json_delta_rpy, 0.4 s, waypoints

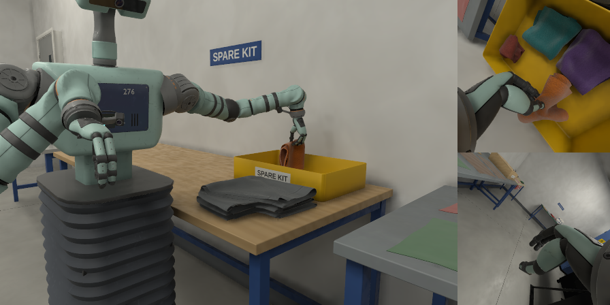R 450 -169 221, 31 -4 -95, 94 -14 31, 37, tips 13 14 104, 17 64 105, 3 64 105. L 77 787 161, -57 14 -81, -82 -10 56, 3, tips 14 -30 105, 18 -45 105, 4 -46 104. Base. Camera 972 -360 349, -75 65 -16, 66 75 0

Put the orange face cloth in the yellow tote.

{"right": {"position": {"x": 0.0, "y": -0.1, "z": -0.1}, "thumb": {"thumb_x": 0.0, "thumb_y": 0.1, "thumb_z": 0.0}, "index": {"index_x": 0.0, "index_y": -0.1, "index_z": 0.0}, "middle": {"middle_x": 0.2, "middle_y": 0.7, "middle_z": -0.1}}, "left": {"position": {"x": 84.5, "y": 17.2, "z": -105.7}, "rotation": {"roll": 1.2, "pitch": 1.9, "yaw": 0.2}, "grip": 0.00, "thumb": {"thumb_x": 2.5, "thumb_y": -32.3, "thumb_z": -17.3}, "index": {"index_x": -2.0, "index_y": 19.6, "index_z": -10.7}, "middle": {"middle_x": 0.1, "middle_y": 9.5, "middle_z": -4.9}}, "base": {"forward": 0.2, "left": 0.0, "turn_left": 0.0}}
